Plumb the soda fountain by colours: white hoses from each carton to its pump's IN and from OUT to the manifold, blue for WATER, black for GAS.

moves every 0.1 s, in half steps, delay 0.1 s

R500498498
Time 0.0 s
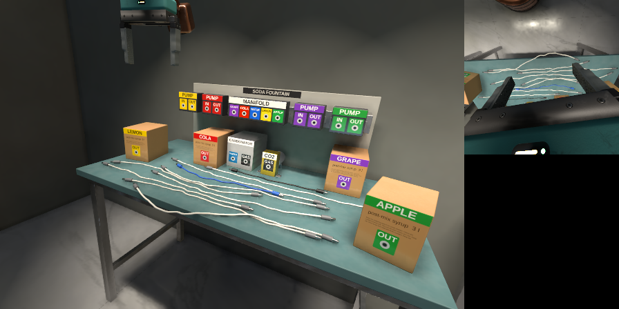C518 R453496398500600500405500531110

B504503500
B515511500
B528521500
B538528500
B540530500
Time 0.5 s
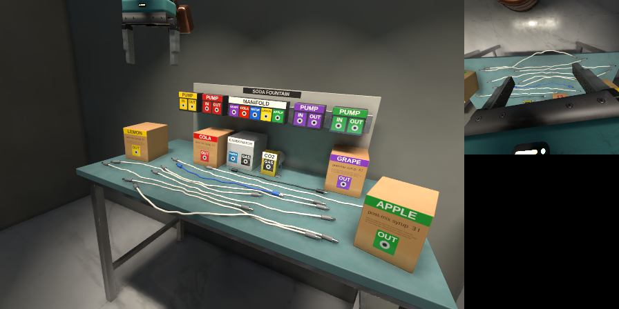C518 R451496406500600500405500531110

B535526500
B524518500
B511508500
hold
hold
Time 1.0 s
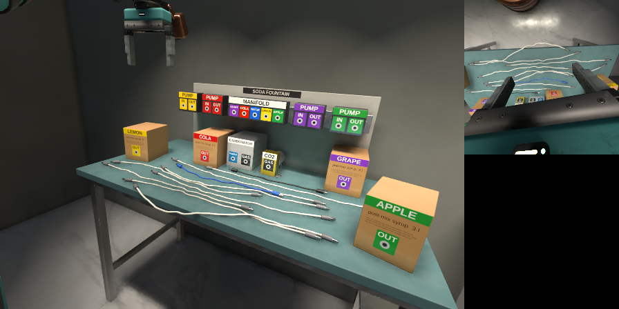C518 R445496421500600500405500531110

hold
R500500502
hold
hold
R512504510509502498460
R526510525520504493460
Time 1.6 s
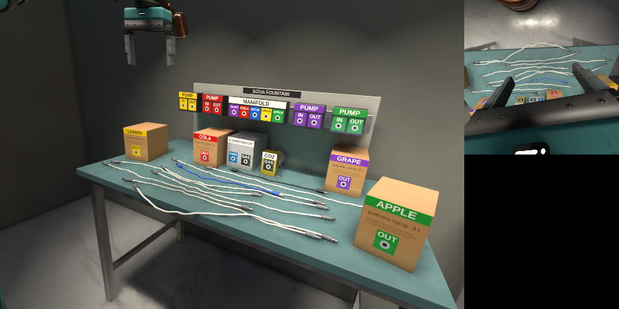C518 R445496421500600500405500531110

R545520545533506488460
R559530558546508484460
R572544572555510480460
R583556580563512477479
R589568581566514473500
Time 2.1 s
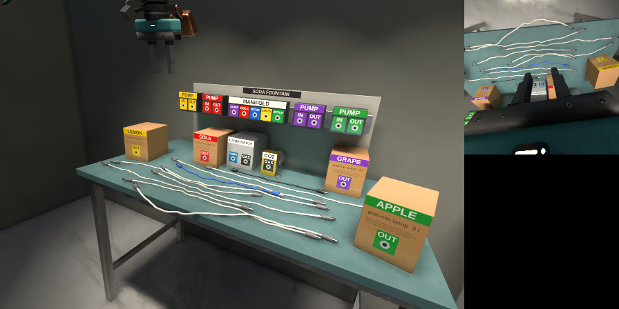C518 R454501431509597522406500535028

R588578577566514471500
R581584568562514471500
R571584556556514474500
R554572540545510478500
R538556527532508483500
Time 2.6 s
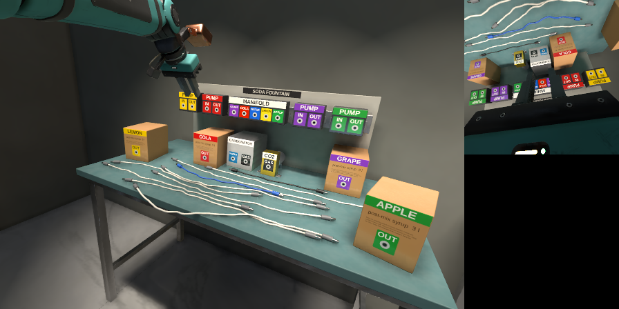C518 R472517447530575559410500544026

R522534514520504489500
hold
hold
R500498498500500500500
hold
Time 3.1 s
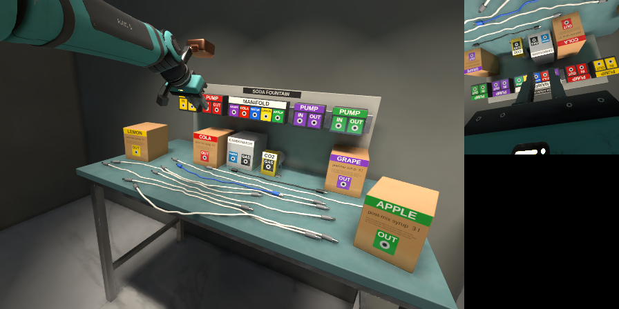C518 R477525451537563569412500547026

hold
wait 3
R501496496
hold
hold
R491502515500494500500
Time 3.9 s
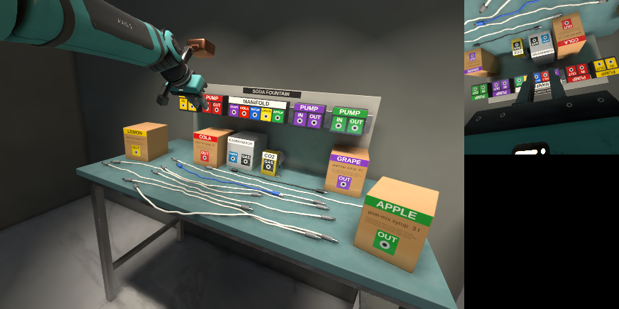C518 R477525451537563568412500547026

R481508537500486500500
R465522569500474500500
R452534593500466500500
R440546615502458500500
R434556626502454500500
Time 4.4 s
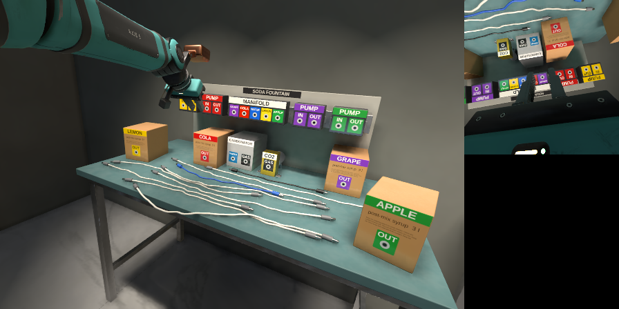C518 R471529462527563573406500534026

R431564632502452500500
R431572632502452500500
R434580628502452500500
R436586625502454502500
R440592617502456502500
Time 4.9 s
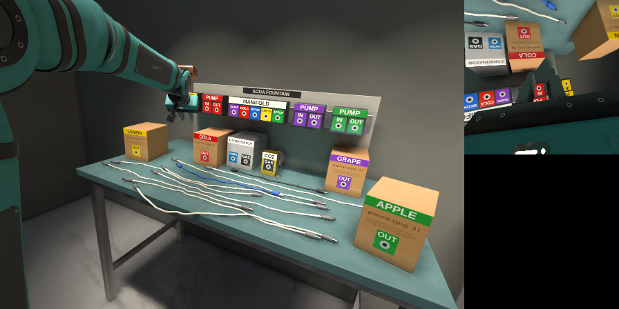C518 R456546493498563577400501498026

R440596615502458502500
R443602612502458500500
R444606608502460500500
R446610604500460500500
R449610600500460502500
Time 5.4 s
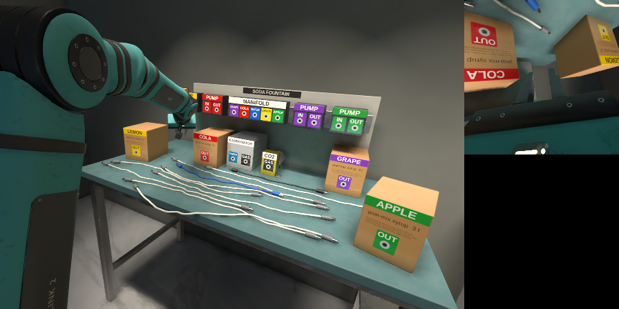C518 R444568516476563574405501469026

R455606591500462502500
R461600578502466502500
R472582554502472500500
R484562532502478500500
R494536511502486500500
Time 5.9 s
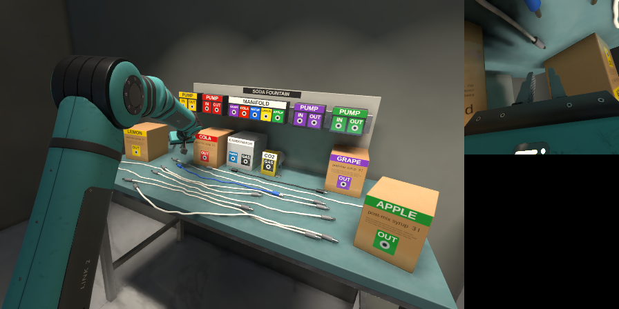C518 R437587531460563566414500449026

R500514502
hold
hold
hold
R498512502500500500506
R495526505
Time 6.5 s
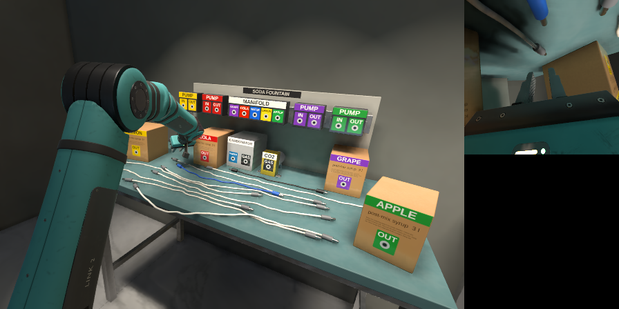C518 R436590532457563565417501445026

R493546507
R493556507
R495552503500500502500
R498544502
R500526500
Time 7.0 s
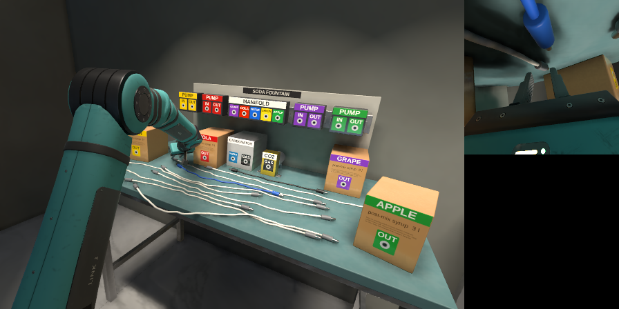C518 R435600534457563565417500445032

hold
hold
hold
R500496498500500500468
hold
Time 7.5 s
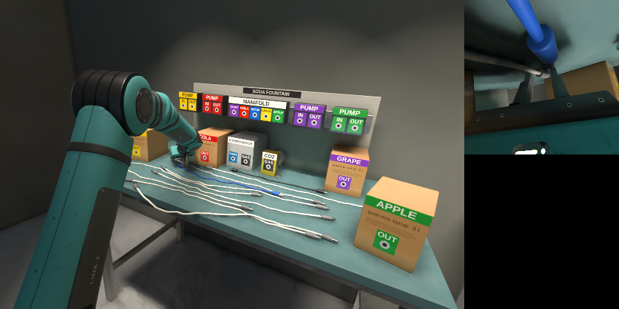C518 R435603534457563565417500445030

hold
hold
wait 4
R497488495500500498500
R490470490503500494500
R480442486506506491500
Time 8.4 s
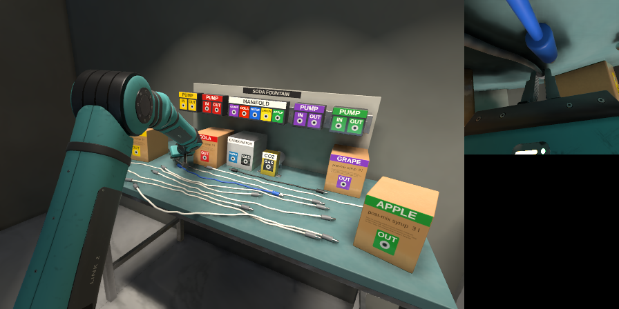C518 R435603534457563565417500445013

R477412484508516489500
R480392486506528489500
R489384492503538492500
R496386497502546498500
R502392502502550500500
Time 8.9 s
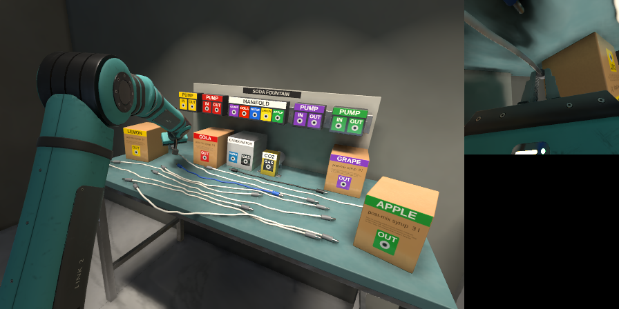C518 R431584532473563572409508459013

R503396505502550502500
R507400507499550504500
R506400509499550504500
R510398510501552504500
R508394510501556504500
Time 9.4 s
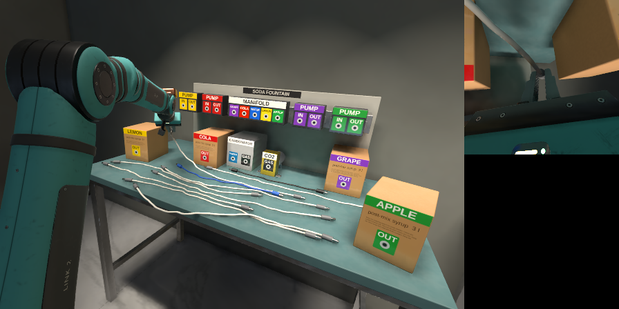C518 R431563533498564577400505493013

R512384512503562505500
R512376521503566505500
R514386535503564505500
R513408549503556505500
R512450555502538502500
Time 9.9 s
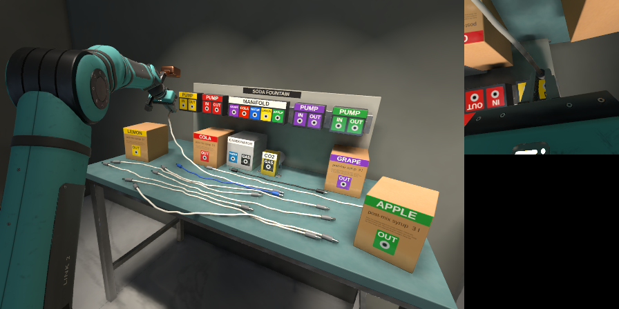C518 R433538539531563571408501539013

R509482552502520500500
R506498534
hold
hold
hold
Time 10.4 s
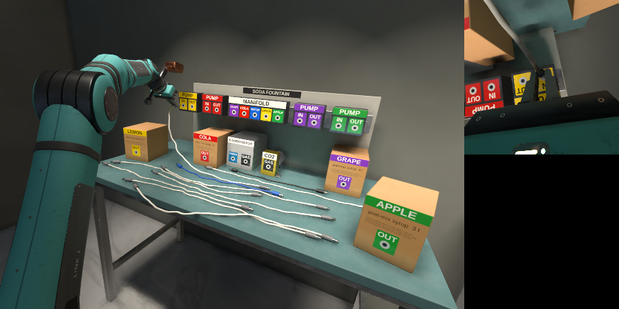C518 R435537547537563569412500547013

hold
hold
hold
hold
R510500514500502500500
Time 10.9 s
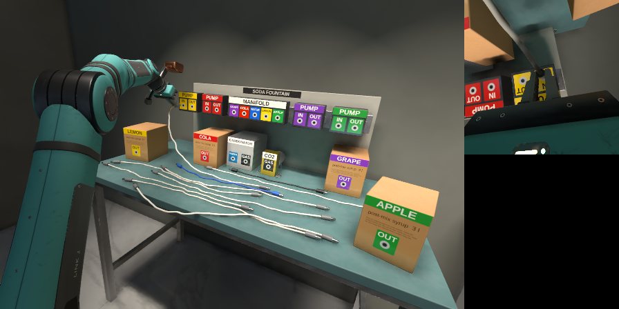C518 R434537547537563569412500547013

R517504530
R520504536
R517504530
R513496519502500500500
R512494514
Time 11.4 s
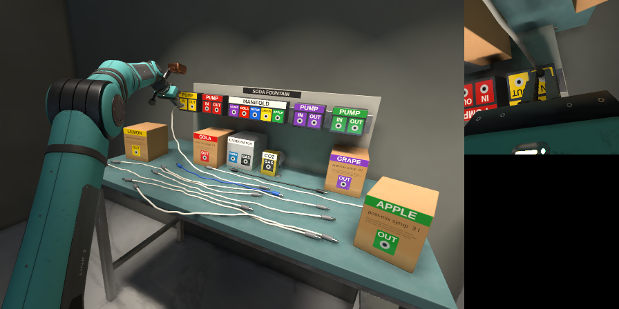C518 R437537552538563568412500548013

R510498512502500498500
hold
hold
R504498503
R504498503502498500500
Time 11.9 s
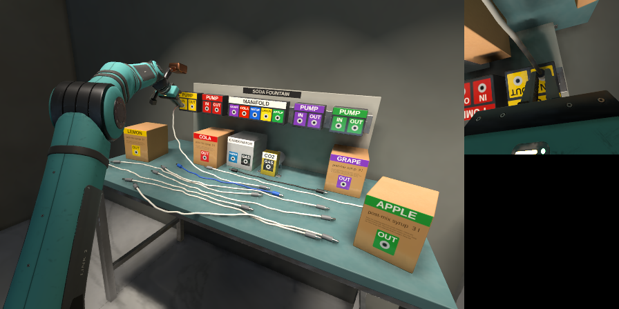C518 R438537554538562568413501548013

hold
hold
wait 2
R510500512504500499500
R514500521505500495500
R519500528501500484500
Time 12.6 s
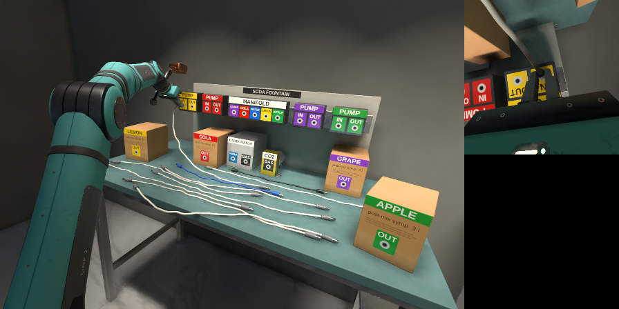C518 R438537554538562568413501549013

R519500532495500473500
R518500534488498463500
R517500532489498461500
R515500529493496470500
hold
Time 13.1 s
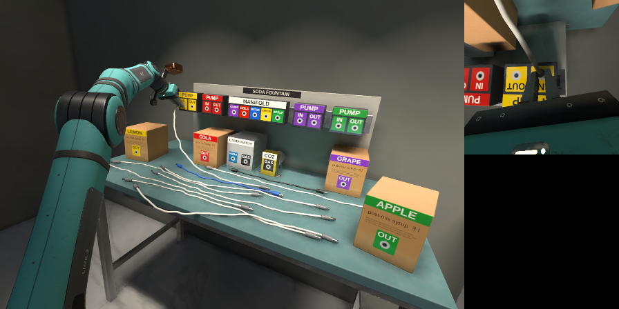C518 R439537555551561561415522548013

hold
hold
hold
R517502528517496509500
R517502528524496523500
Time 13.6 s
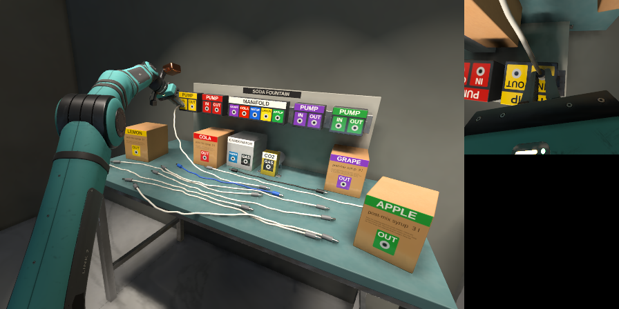C518 R439537555552560561416525548013

R517502528530496536500
R517502528532496538500
R518502526531498540500
R518502526530498538500
R518502526524500527500
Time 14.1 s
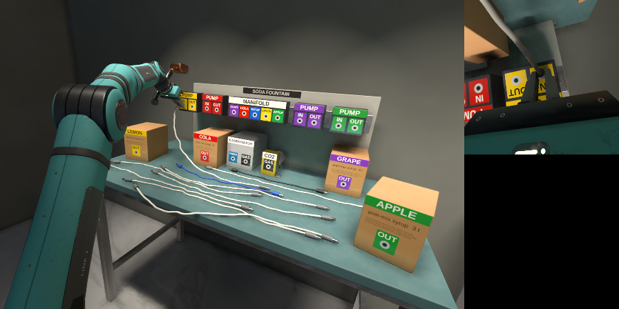C518 R439537555535562570412496548013

hold
hold
hold
hold
R515502527503500486500
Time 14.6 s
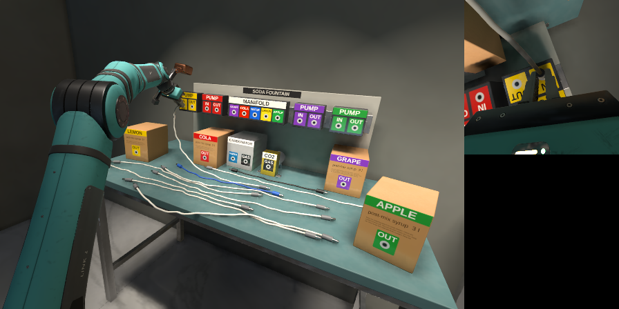C518 R439537555530561573413486547013

R517502530495500471500
R517502530489502459500
R517502530486502455500
R515502529486500455500
R517502530486500457500
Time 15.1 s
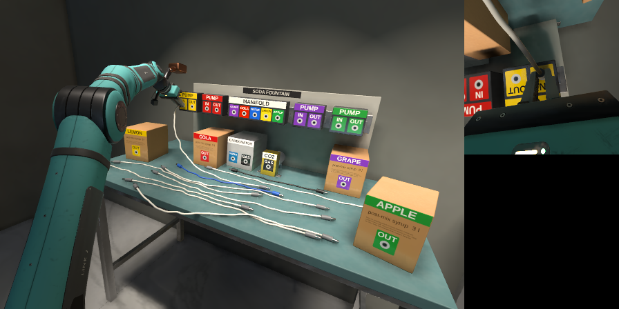C518 R439537555545561565413512548013

R517502530492500468500
hold
R517502528
hold
hold
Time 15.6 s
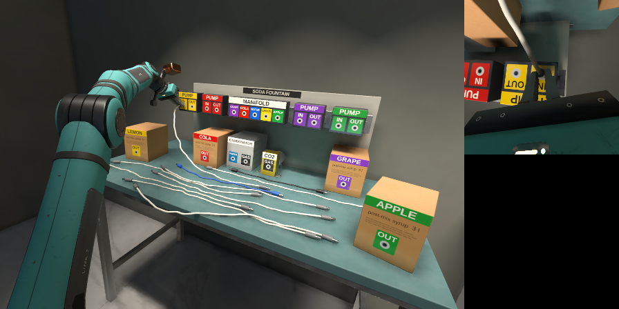C518 R439537556553559561416526548013

hold
R513502517504498499500
R507502507500496500500
R502500498498496502500
R498500491495498503500
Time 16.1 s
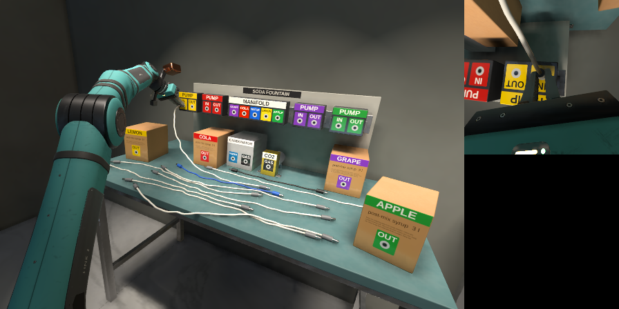C518 R439537556552560561416526547013

R501500494
R504500499500500502500
hold
hold
R504500501
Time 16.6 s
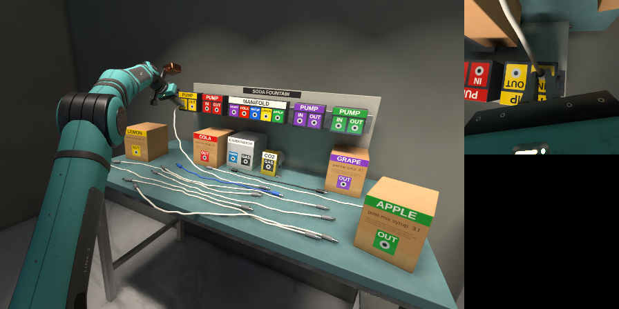C518 R439537555552560561415526546013

hold
hold
hold
hold
hold
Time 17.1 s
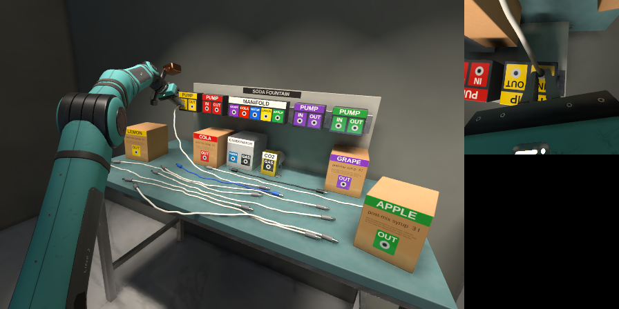C518 R439537555552560561415526546013

hold
R500500498500500500513
R499498496
R493492482
R485482459
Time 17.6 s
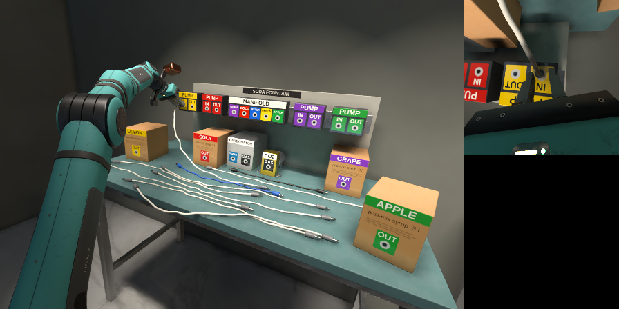C518 R439538555552560561415526546026

R485476426500504502500
R492478399502512502500
R522496378501524504500
R554516372503534507500
R590538376505542507500
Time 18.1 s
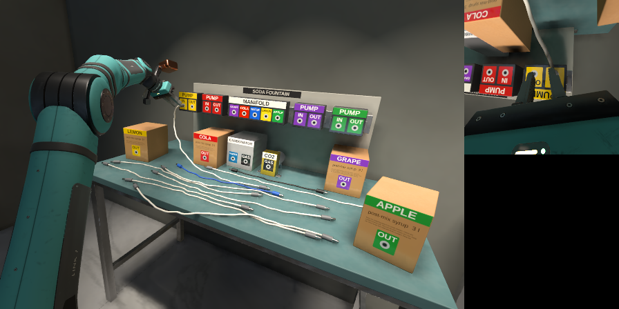C518 R438535538556560557419524553026

R608550388505546507500
R620558398505548507500
R625560405505548507500
R626562409505548505500
R628562410507548505500
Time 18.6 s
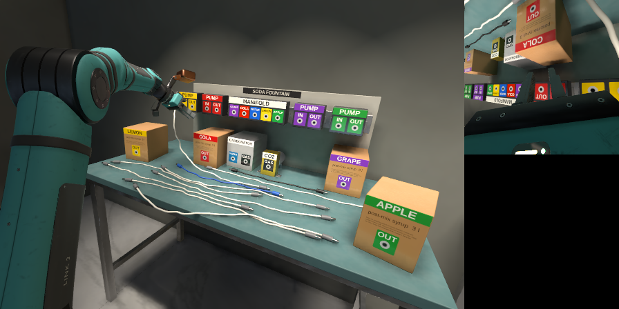C518 R464548514569562537442517580026

R628564412508548503500
R630562412508548503500
R628562412506548503500
R628562414506546503500
R628562414508546503500
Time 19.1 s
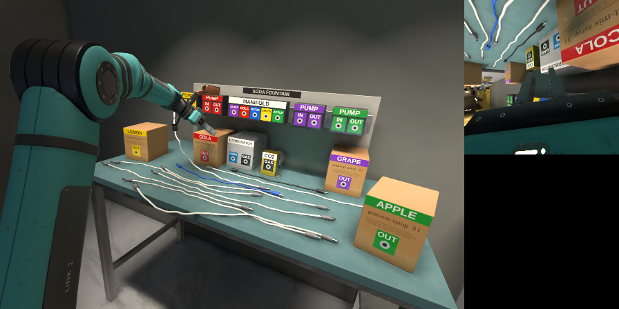C518 R487560498576562518468511594026

R630562414508546501500
R629562416508548501500
R627562416508548499500
R625564417508548499500
R623566419506548499500
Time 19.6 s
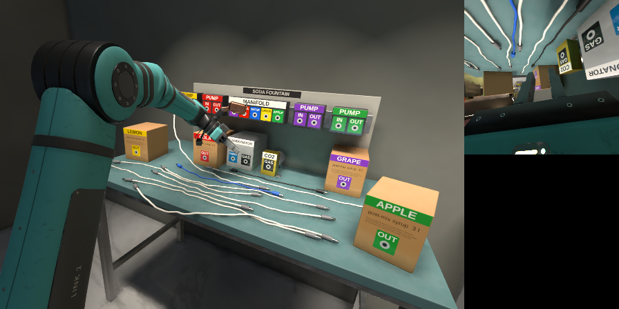C518 R514573481578563496501505600026

R613566425506546499500
R599566437504542499500
R569560454504534499500
R542550473502526498500
R519532487
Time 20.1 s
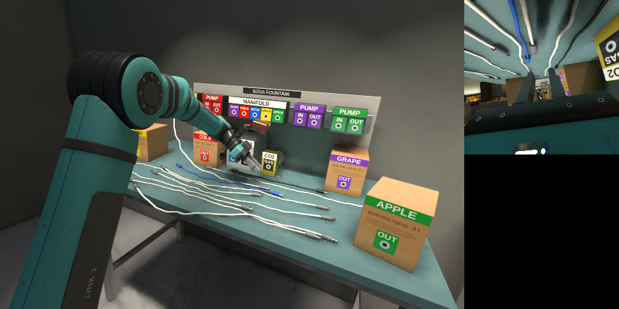C518 R534587467574563477530500595026

R507514495
hold
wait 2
R500498498
R500500498500500500494
R503512494500502500500
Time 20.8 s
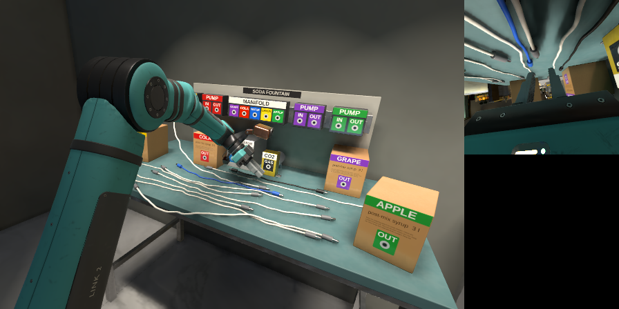C518 R536590466573563473534500594026

R506526491
R510544488500504500500
R510552488
R508552491
R503542494500502500500
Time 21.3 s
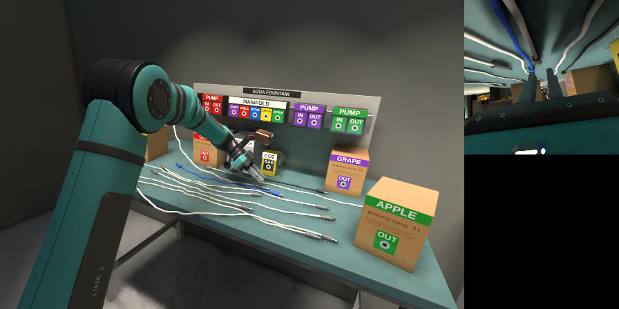C518 R537597465572563472536500593020

R501524496
R500510498
hold
hold
R500504498500500500480
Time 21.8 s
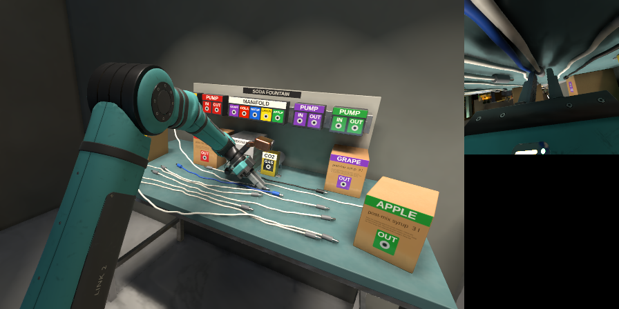C518 R538602465572563471537500593020

hold
hold
hold
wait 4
R490494488508500499500
R476482475515498497500
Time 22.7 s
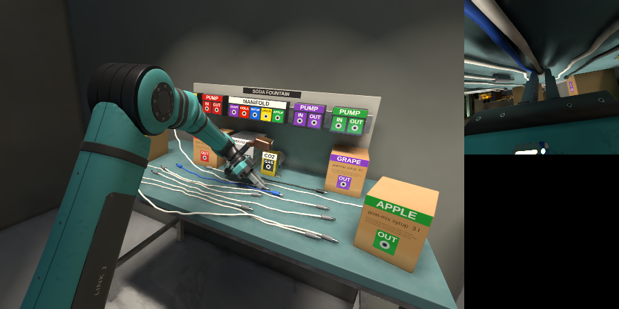C518 R538602464573562471537501593013

R446466462521494496500
R418452457521486494500
R387452471520474493500
R365458492515464495500
R351468513509454498500
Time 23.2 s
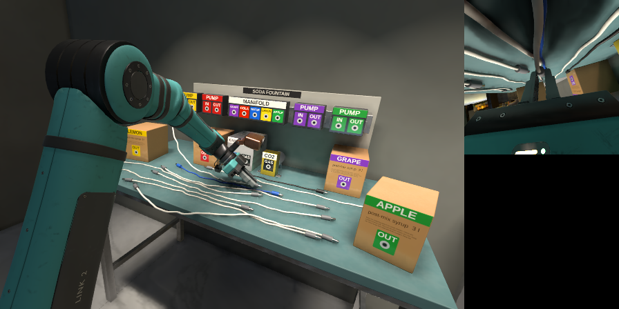C518 R526596458576562484530488595013

R345474526504448501500
R343482538500444502500
R343486546496442501500
R344490553494442501500
R344490555492440501500
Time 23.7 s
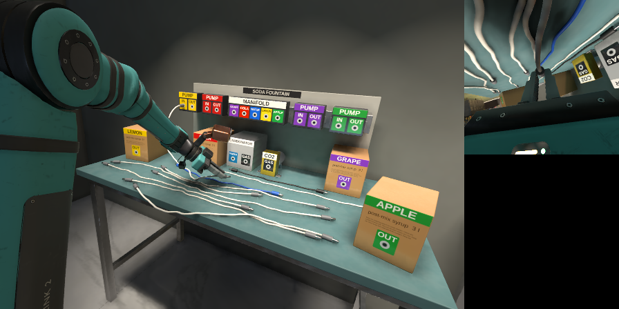C518 R494591464578562514495485599013

R343490557494440501500
R341490556494438499500
R341490556494438499500
R341490558494438497500
R341488558494438497500
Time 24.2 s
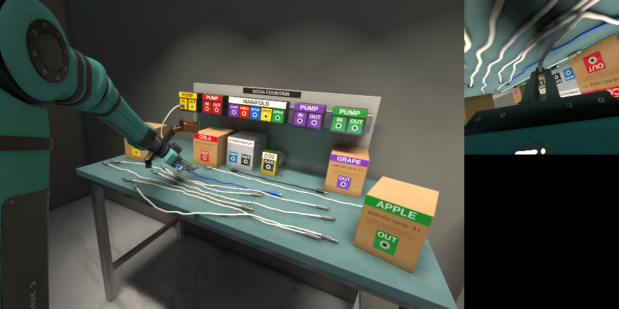C518 R461590476566562542454491588013

R341490560494438497500
R341490560494440497500
R342492563495442495500
R343494567497446495500
R347498570499450496500
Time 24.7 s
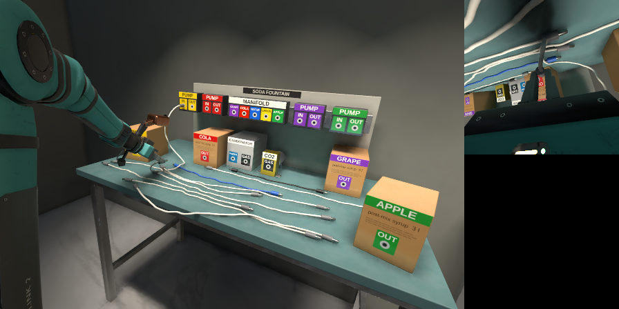C518 R428588488546563563421497561013

R350504574498458498500
R356508577498466498500
R368510575500476500500
R385514570500484500500
R412512557
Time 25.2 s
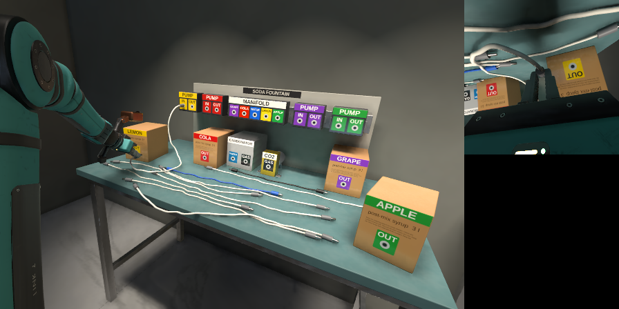C518 R396589503528563572407500536013

R437510543
R465504524
hold
hold
hold
